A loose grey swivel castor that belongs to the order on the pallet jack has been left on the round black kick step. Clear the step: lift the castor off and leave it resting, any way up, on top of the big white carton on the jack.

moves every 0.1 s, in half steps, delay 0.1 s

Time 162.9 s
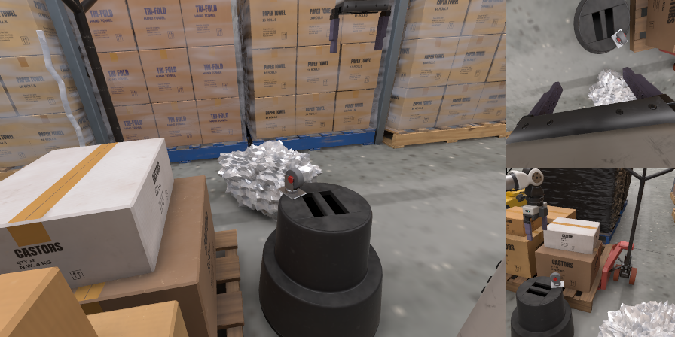C525 R566501418500600499401500488110e641462371

hold
R496508499500504500500
R487518499500508500500
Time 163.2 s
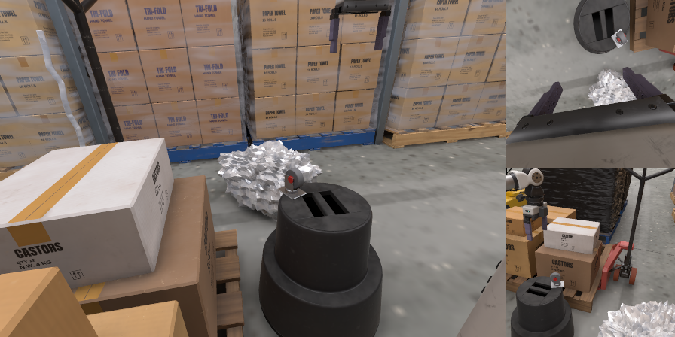C525 R566501418500600500401500488110e641462371

R472538496500516500500
R457560494500526500500
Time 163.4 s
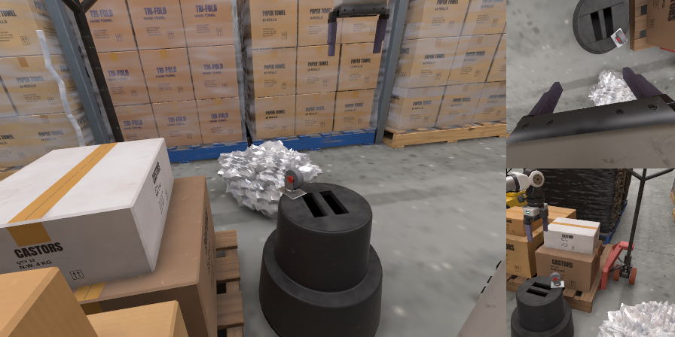C525 R565504418500600499400500492110e640462372

R449578492500536500500
R445586492500538500500
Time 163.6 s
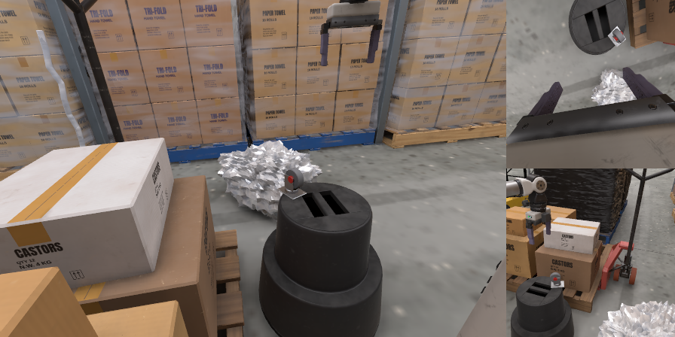C525 R560511417501600499400501503110e639463374

R447586492500538500500
R447588492500538502500e475550543
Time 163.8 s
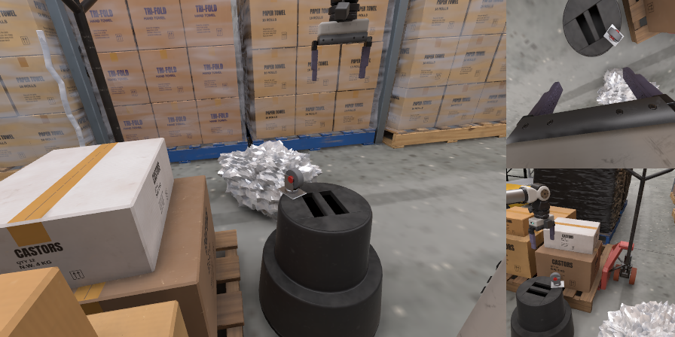C525 R556517417501600499401501513110e636464377

R449588492500540502500e475556543
R449592494500540502500
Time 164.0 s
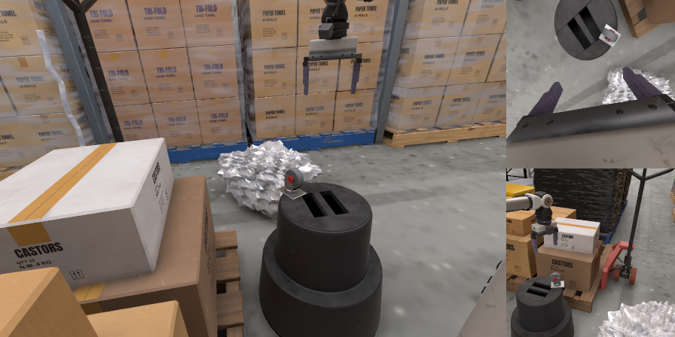C525 R549528415500600499405501530110e633468381

R451590493500540500500
R451592493500538500500
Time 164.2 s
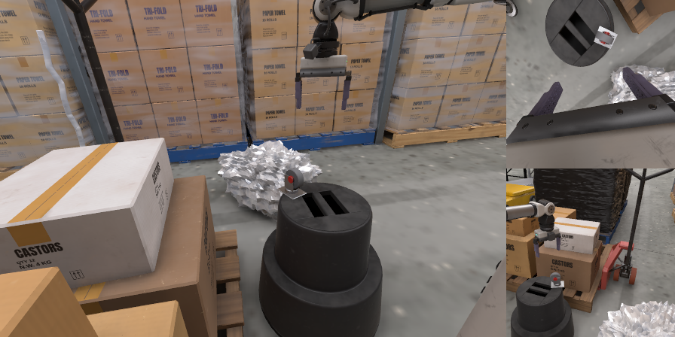C525 R544538415500600499410501543110e630473385

R454592495500538502500
R455594494500538502500
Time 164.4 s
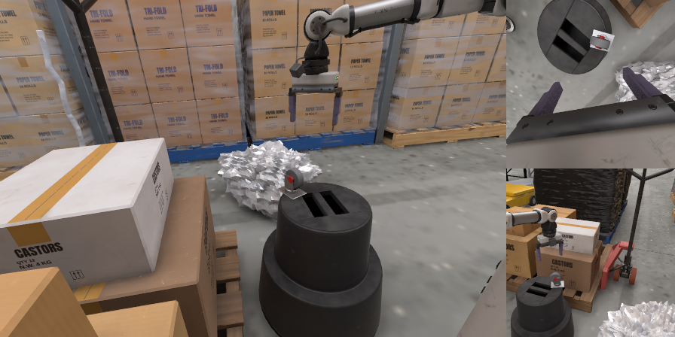C525 R539548414501600499416501555110e626476389

R460594495500540502500
R462596495500540500500
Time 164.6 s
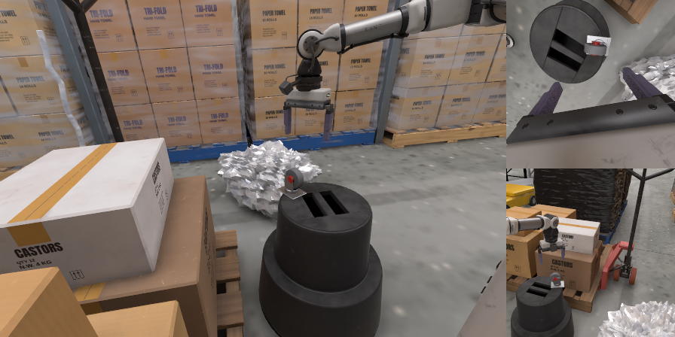C525 R535557413500600499425501566110e622480392

R468592495502538500500
R474586496502534500500
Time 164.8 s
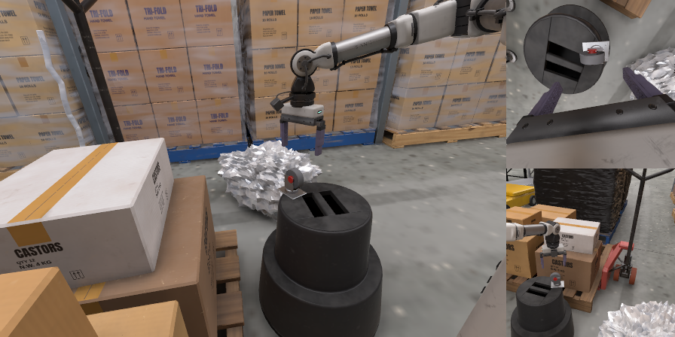C525 R531567413500600499435501576110e618485395

R483570498500524502500
R489548498500512502500
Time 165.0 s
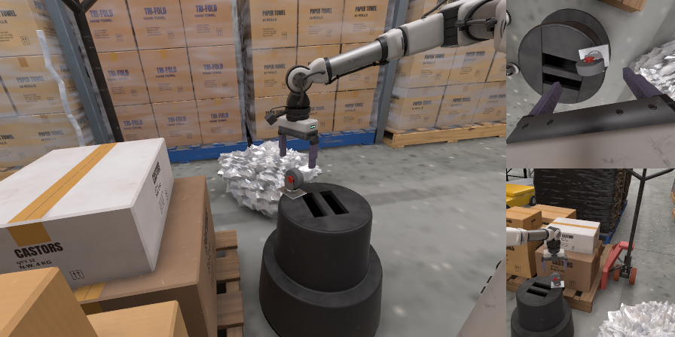C525 R529576412501600500444500583110e614489397

R496524501
hold
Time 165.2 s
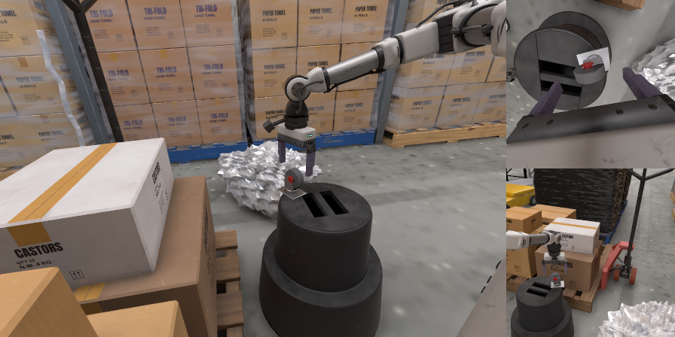C525 R528579412500600500446500584110e612493398

R500502500
R500500500
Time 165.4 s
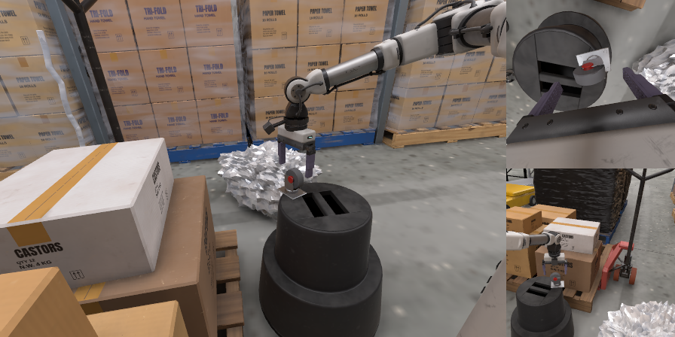C525 R528580412500600500447500585110e612493398

hold
R500510500
R502528500500502500484
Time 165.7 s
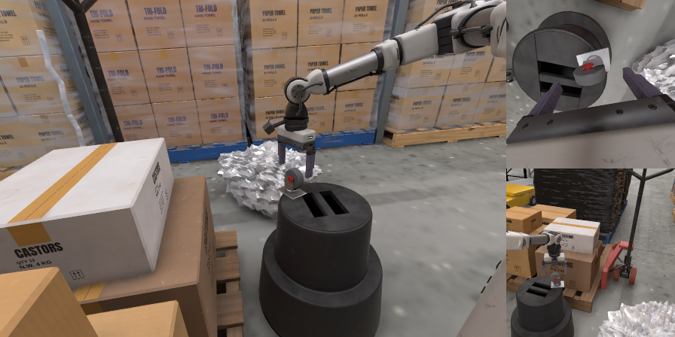C525 R528581412500600500446500584110e612493398

R504548499
R504560499500502500482
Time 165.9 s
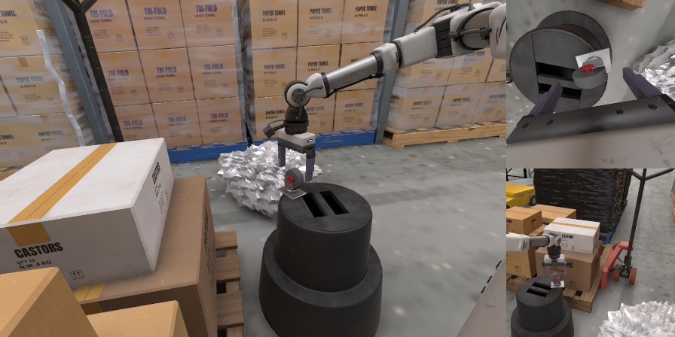C525 R528584412500600500447500585110e612494398

R502554500
R500538500
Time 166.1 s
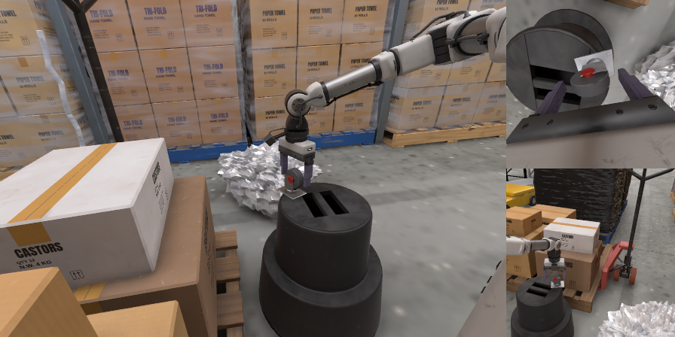C525 R528591412500600500447500585092e611498398

R500520500
hold
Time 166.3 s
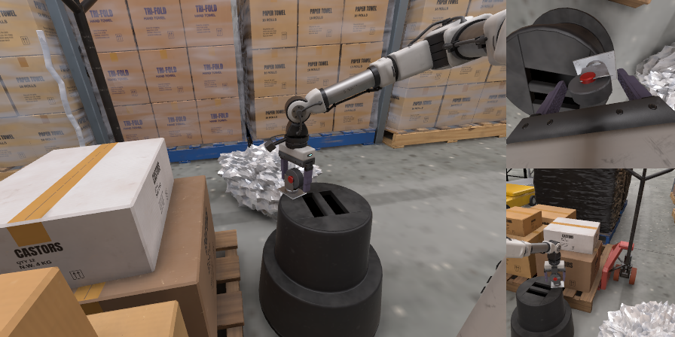C525 R528594412500600500447500585092e611500398

hold
R500500500500500500460
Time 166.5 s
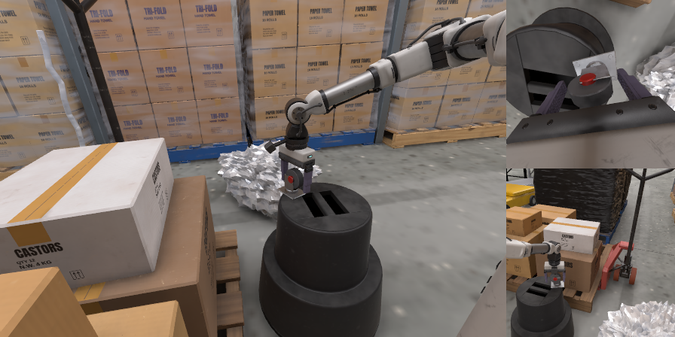C525 R528594412500600500447500585092e611501398

R500500500500500500460
R500500500500500500460
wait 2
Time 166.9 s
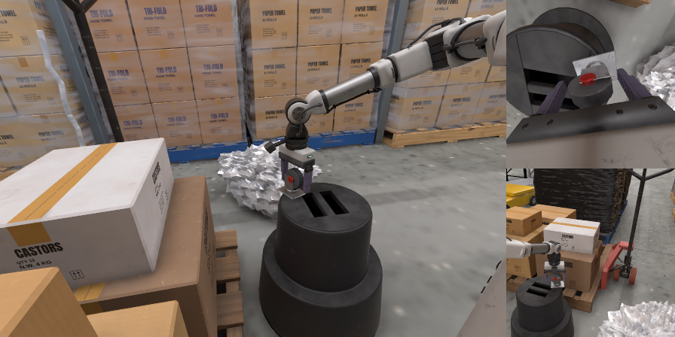C525 R528594412500600500448500585085e611501398

R500500500500500500472
hold
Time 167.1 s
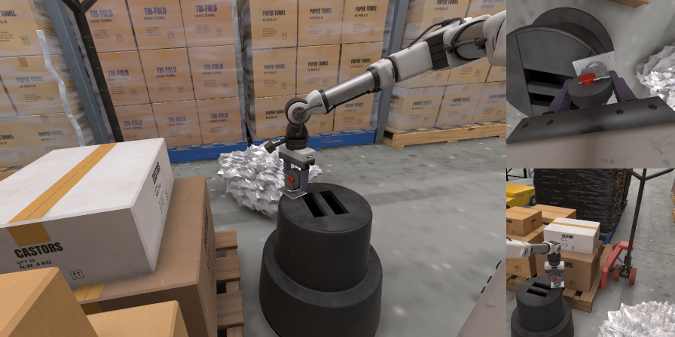C525 R528594412500600500448500585064e611501398

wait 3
R500488500
R498472499
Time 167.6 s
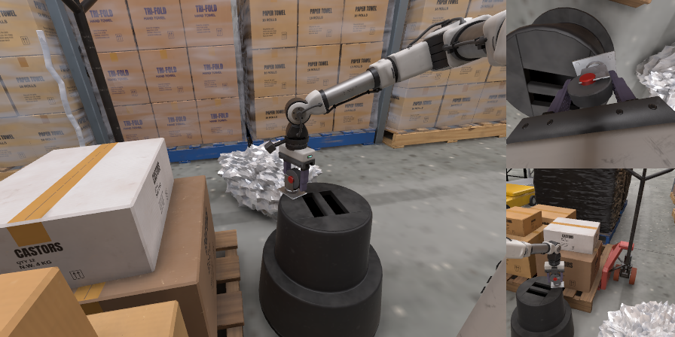C525 R528594412500600500448500585063e611501398

R496446499
R493422496
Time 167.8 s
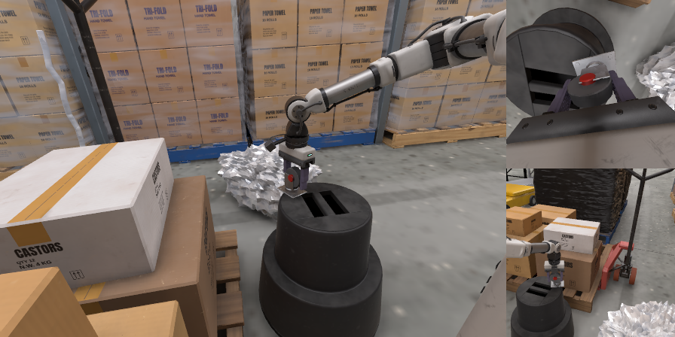C525 R528592412500600500448500585063e611499398

R481402490e498454499
R471394482e490454500
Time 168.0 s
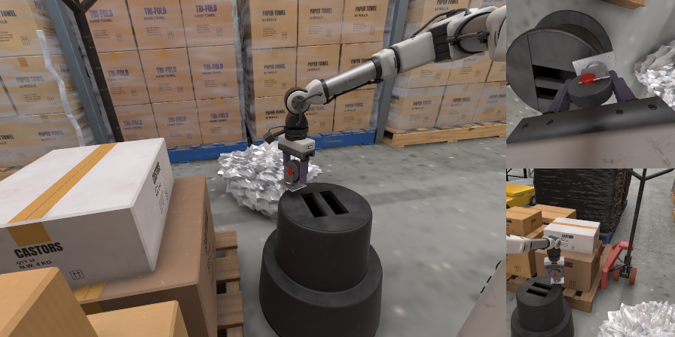C525 R527585411500600500448500585063e611495398

R455398474
R443404466
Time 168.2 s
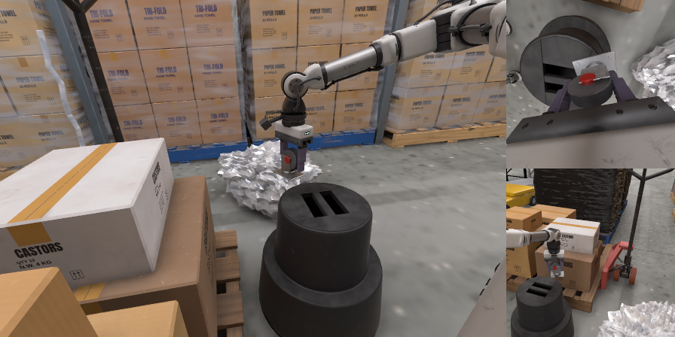C525 R525574410500600500448500585063e611491398

R428418457
R422428455
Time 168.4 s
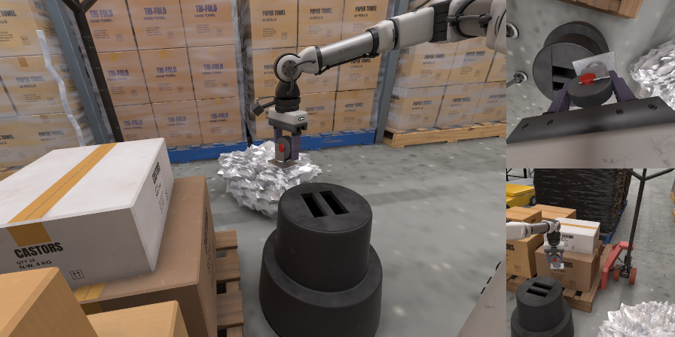C525 R521566408500600500448500585063e607486399

R415438452
R412444449498500500500
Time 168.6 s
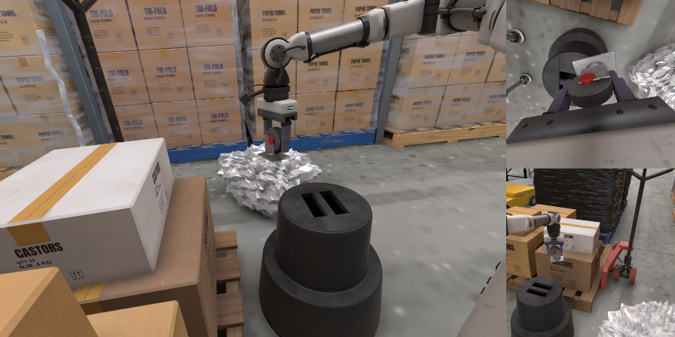C525 R511557402500600500448500585063e600482400

R409452445
R407456444
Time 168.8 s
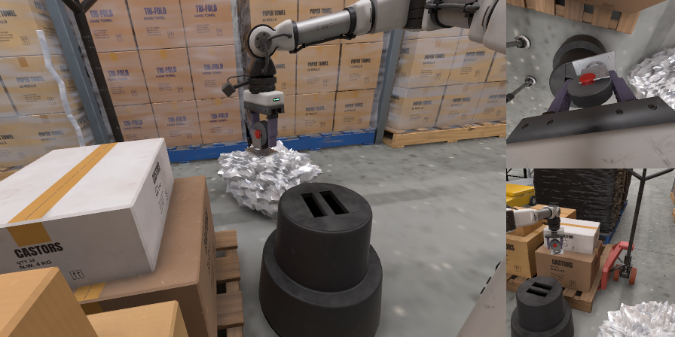C525 R502551397500600500448500585063e592479401

R405462444
R403466445
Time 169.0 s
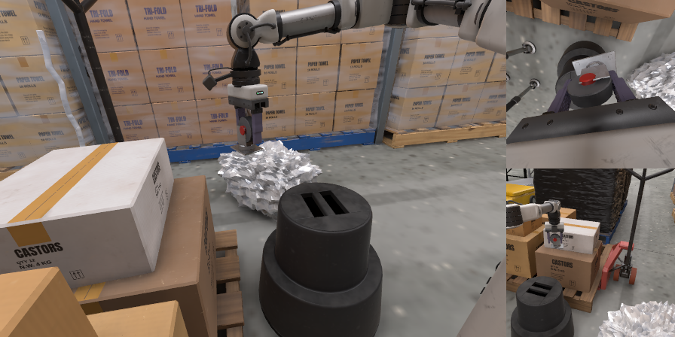C525 R493547391500600499448501585063e582478401

R402470443
R402472443
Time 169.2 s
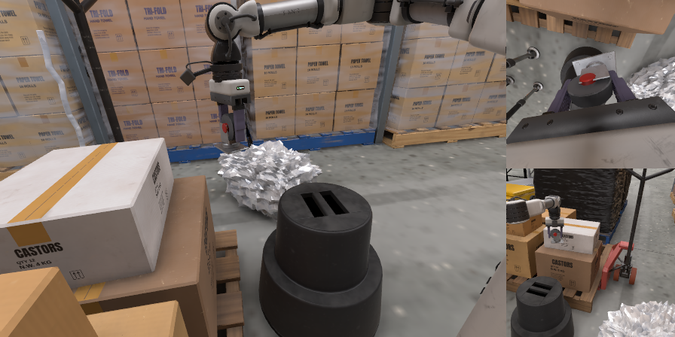C525 R486544387500600500448501585063e572476400

R402476443
R402480443
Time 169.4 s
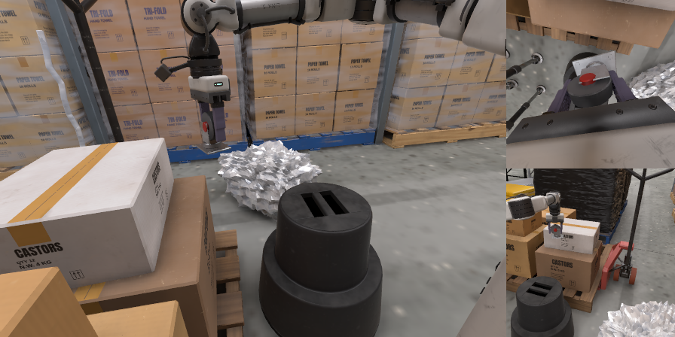C525 R473540379500600500448501585063e561475398

R402482441
R402484441
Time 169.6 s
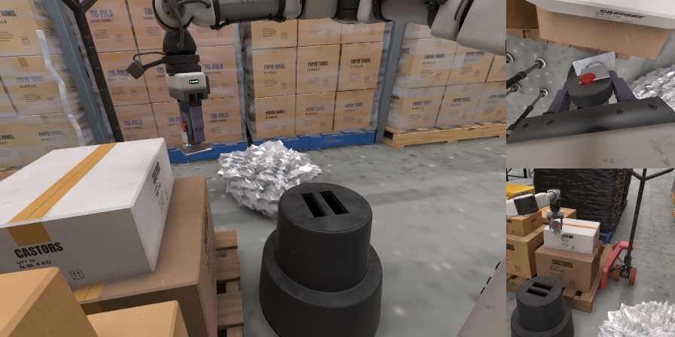C525 R463539373501600500448501585063e550475395

R400488441
R400492443
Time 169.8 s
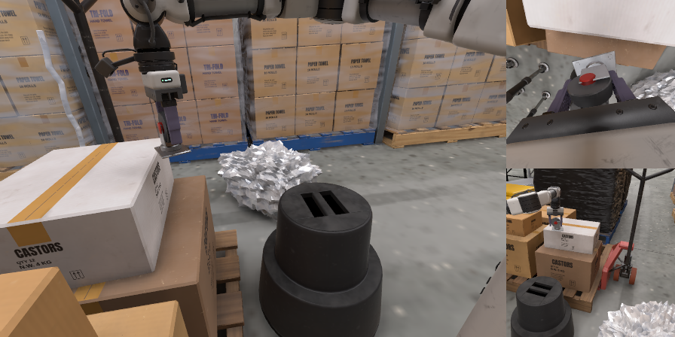C525 R453537367501600500448501585063e540475390

R400498443
R402504443
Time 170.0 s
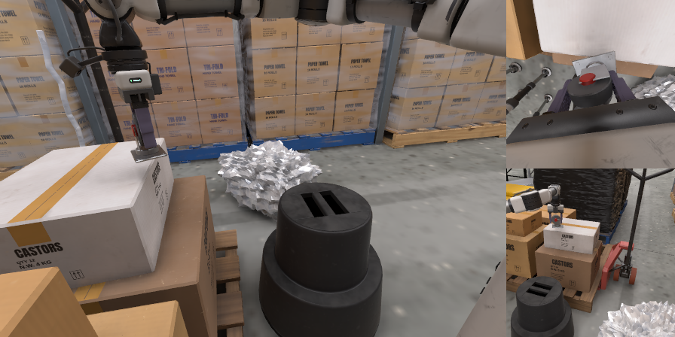C525 R445536363501600500448501585063e530476384

R410512449
R424518458
